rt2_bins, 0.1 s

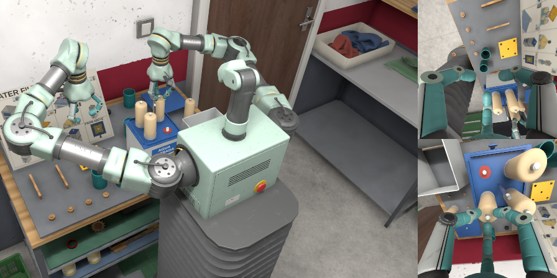R 510 -42 1093, 0 0 -100, 62 79 0, 25, tips 0 -21 146, 18 10 146, -18 11 146. L 451 283 1157, 0 0 -100, 97 26 0, 43, tips 0 30 132, 26 -15 132, -26 -15 132. Base. Camera -574 601 2065, 56 -47 -68, -56 -82 11

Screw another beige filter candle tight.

0 128 128 128 128 129 164 183 128 128 128 128 128 128 128 128 128 128 128 128 128 128 128 177 128 128 128 128 128 128 128 128 128 128 128 128
